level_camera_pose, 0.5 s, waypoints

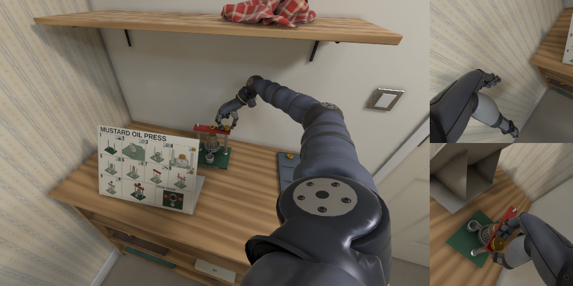R 55 479 667, 0 100 0, -100 0 8, 29, tips 15 23 124, 24 67 125, 6 67 125, -10 40 66, -21 39 59. L -543 241 75, 0 100 0, 73 0 -68, 96, tips 15 12 123, 21 -106 124, 4 -106 125, -13 -107 122, -28 -104 102. Base. Head -47 41. Camera 669, 0 66 75, 100 0 0
R514620417500600500400500508029t500500500i500500500m500500500r500500500l500500500 L364560269500600500573500432096t500500500i500500500m500500500r500500500l500500500 B500500500 E500500

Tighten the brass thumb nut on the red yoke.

R514620417501600500410501543009t502520495i499490497m500492497r500500495l501501496 E501500
